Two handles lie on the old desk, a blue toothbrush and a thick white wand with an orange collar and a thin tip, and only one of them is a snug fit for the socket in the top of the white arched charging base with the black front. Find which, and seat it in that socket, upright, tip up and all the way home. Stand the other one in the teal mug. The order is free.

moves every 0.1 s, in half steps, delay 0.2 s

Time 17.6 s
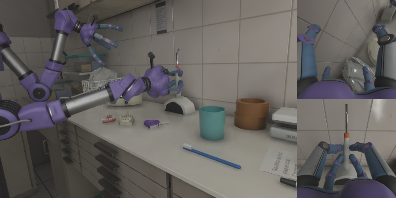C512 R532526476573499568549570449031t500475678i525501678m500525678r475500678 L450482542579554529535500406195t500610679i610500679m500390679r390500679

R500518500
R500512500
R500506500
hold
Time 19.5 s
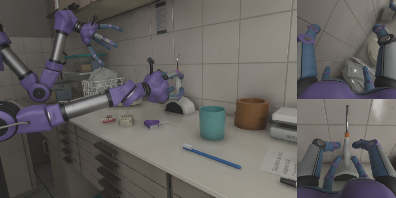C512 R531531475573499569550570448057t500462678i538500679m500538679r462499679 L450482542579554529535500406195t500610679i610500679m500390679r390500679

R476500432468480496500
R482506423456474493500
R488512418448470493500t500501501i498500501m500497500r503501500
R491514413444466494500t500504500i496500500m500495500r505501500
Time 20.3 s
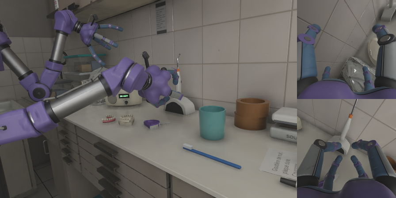C512 R522535446550537579572534439050t500465679i535500679m500534679r466500679 L450482542579554529535500406195t500610679i610500679m500390679r390500679

R490516401438466501500t500503499i494500498m500494498r506500498
R492516399437468503500t500506498i491500497m500491497r509500497
R499518399439468503500t500508497i488500495m500488495r512500495
R511520398441466506500t500498501i503500502m500503502r496500502
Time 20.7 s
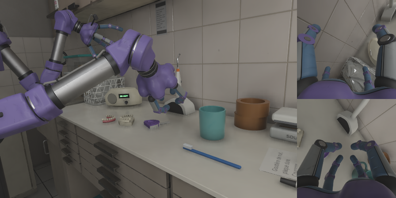C512 R519539426534568565586506449045t500466678i532500678m500531678r470500678 L450482542579554529535500406195t500610679i610500679m500390679r390500679

R522522398440466508500t500497502
R532522399444468511500
R539524403447472515500t500499501
R536520416452476517500
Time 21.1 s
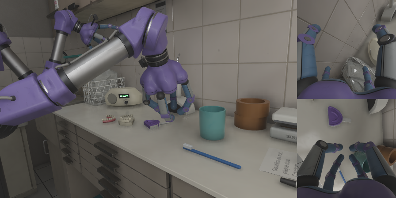C512 R520544403520591537595491471039t500469678i528500677m500528677r472500678 L450482542579554529535500406195t500610679i610500679m500390679r390500679

R529514435461480517500
R519508457472484514500
R513504474483490510500
R505502487491496504500
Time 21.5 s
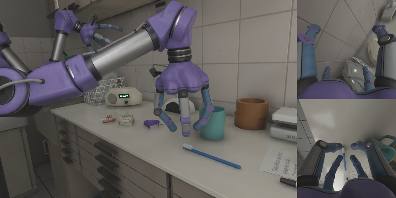C512 R527549384505600508600496492043t500468679i531500679m500531679r468500679 L450482542579554529535500406195t500610679i610500679m500390679r390500679

R501502496496498501500
hold
hold
R500508500
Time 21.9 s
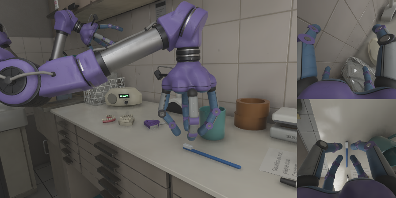C512 R528550380500600500600500497043t500468679i531500679m500531679r468500679 L450482542579554529535500406195t500610679i610500679m500390679r390500679

R500518500
R500532500
R500540500
R500540498
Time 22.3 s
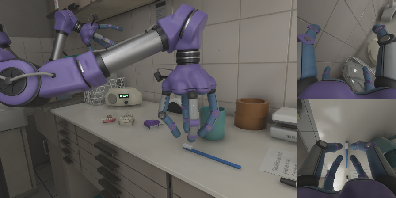C512 R528551380500600500600500497043t500468679i531500679m500531679r468500679 L450482542579554529535500406195t500610679i610500679m500390679r390500679

R500532498
R500520500
R500510500
R500504500
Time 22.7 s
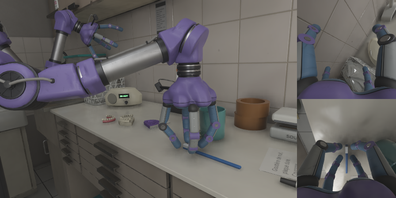C512 R528559380500600500600500497043t500468679i531500679m500531679r468500679 L450482542579554529535500406195t500610679i610500679m500390679r390500679

hold
Rt500505500i495500500m500495500r505500500
hold
Rt500505500m500495500r505500500
Rt500505500i495500500m500494500r505500500
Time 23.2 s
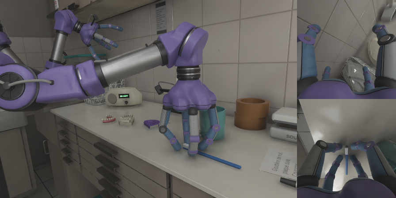C512 R528561380500600500600500497042t500469679i531500679m500531679r469500679 L450482542579554529535500406195t500610679i610500679m500390679r390500679

Rt500505500i495500500m500495500r505500500
Rt500505500i495500500m500495500r505500500
Rt500505500i494500500m500494500r505500500
Rt500505500i495500500m500495500r505500500
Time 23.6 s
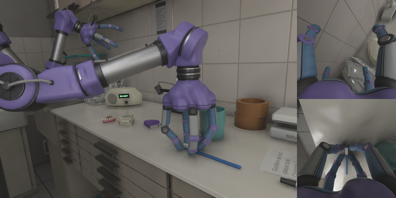C512 R528561380500600500600500497028t500476679i525500679m500524679r475500679 L450482542579554529535500406195t500610679i610500679m500390679r390500679

Rt500505500i494500500m500494500r505500500
Rt500500499i497500500m500499500r501500500
Rt500503498i494499497m500494497r506500497
Rt500507496i490499494m500489494r511500494
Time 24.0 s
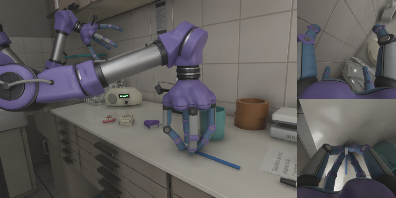C512 R528560380500600500600500497019t500481679i520501680m500520680r480500680 L450482542579554529535500406195t500610679i610500679m500390679r390500679

Rt500510495i486499492m500486492r514501492
Ri488499493m499488493
Ri490496494m497490494r509504495
Rm496490494
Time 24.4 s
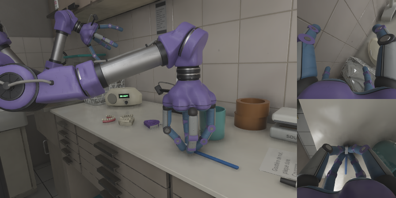C512 R528561380500600500600500497014t500482678i517502678m502516678r484498678 L450482542579554529535500406195t500610679i610500679m500390679r390500679

Ri490495494
R500498500
R502490500
R502480500504502499500i490494495m495490495r509505495
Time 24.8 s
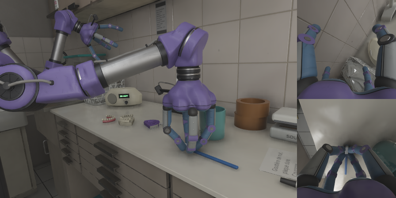C512 R528561380500600500600500497014t500483678i516502677m502516678r484498677 L450482542579554529535500406195t500610679i610500679m500390679r390500679

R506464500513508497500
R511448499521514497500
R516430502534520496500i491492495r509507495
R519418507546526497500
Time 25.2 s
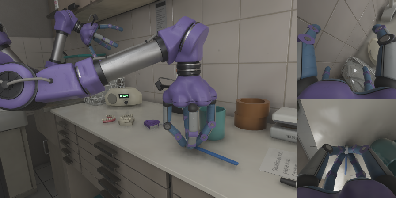C512 R529557380501600504600499495013t500483678i516503677m502516678r484498677 L450482542579554529535500406195t500610679i610500679m500390679r390500679

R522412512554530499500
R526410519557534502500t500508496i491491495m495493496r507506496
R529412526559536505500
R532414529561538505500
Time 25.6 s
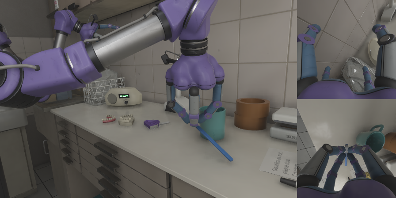C512 R533540382506594533597502477012t500483678i516502677m501514677r485499677 L450482542579554529535500406195t500610679i610500679m500390679r390500679

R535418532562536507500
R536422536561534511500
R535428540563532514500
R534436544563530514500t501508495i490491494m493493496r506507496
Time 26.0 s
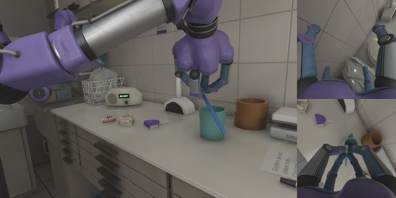C512 R540521390516573566587520456012t500483678i516502678m501514677r485499677 L450482542579554529535500406195t500610679i610500679m500390679r390500679

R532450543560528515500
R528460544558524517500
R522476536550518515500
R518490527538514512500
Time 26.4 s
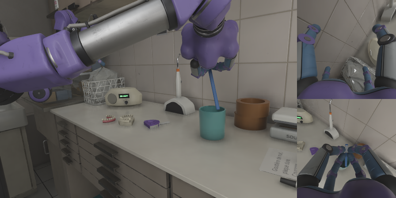C512 R547506399526542587573550454012t500483678i516502678m501514677r485499676 L450482542579554529535500406195t500610679i610500679m500390679r390500679

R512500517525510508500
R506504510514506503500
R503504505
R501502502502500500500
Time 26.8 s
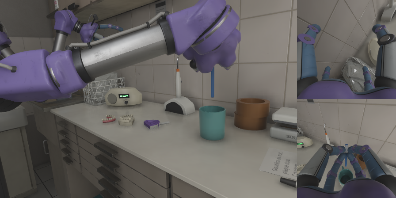C512 R551502406533520592563568463012t500483678i516502678m501514677r485499676 L450482542579554529535500406195t500610679i610500679m500390679r390500679

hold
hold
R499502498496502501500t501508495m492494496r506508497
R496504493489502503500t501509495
